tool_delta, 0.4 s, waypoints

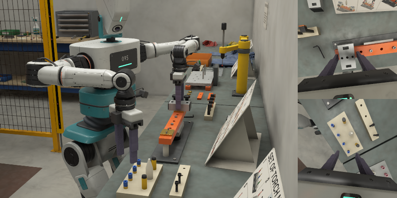R -80 512 1088, 0 100 0, 61 0 -79, 67. L 144 520 1681, 1 100 0, -24 1 -97, 74. Base. Camera 649, 0 28 96, 100 1 0

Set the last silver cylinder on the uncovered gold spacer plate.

R500500500 L500500495500500500501
